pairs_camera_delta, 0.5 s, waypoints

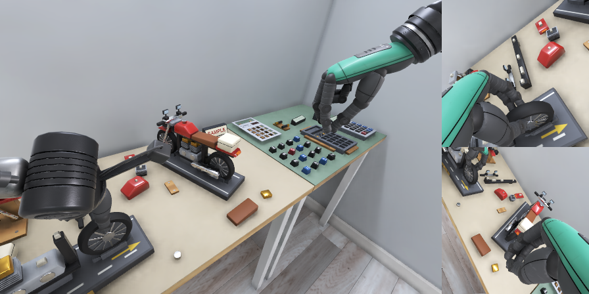R 197 -39 343, -7 84 54, -93 -25 27, 0, tips 16 43 124, 24 53 126, 6 50 125, -10 42 60, -21 40 55. L -218 135 353, -8 83 55, 67 46 -58, 14, tips 15 -32 124, 25 -60 125, 8 -61 124, -10 -43 56, -22 -42 51. Base. Camera 425, 7 -84 -54

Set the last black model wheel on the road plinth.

R: position x=-1 y=-1 z=+1 rotation rx=+0.0 ry=+0.0 rz=+0.0 thumb thumb_x=+0 thumb_y=+2 thumb_z=+0 index index_x=+0 index_y=-1 index_z=+0 middle middle_x=+0 middle_y=-1 middle_z=+0 ring ring_x=+0 ring_y=+0 ring_z=+0 little little_x=+0 little_y=+0 little_z=+0 | L: position x=-1 y=+10 z=+5 rotation rx=-0.5 ry=+0.1 rz=+0.0 grip=-13 thumb thumb_x=+4 thumb_y=-32 thumb_z=-15 index index_x=-4 index_y=+17 index_z=-7 middle middle_x=-3 middle_y=+16 middle_z=-8 ring ring_x=+0 ring_y=+0 ring_z=+0 little little_x=+1 little_y=+0 little_z=-1 | base forward=+0 left=+0 turn_left=+0.0
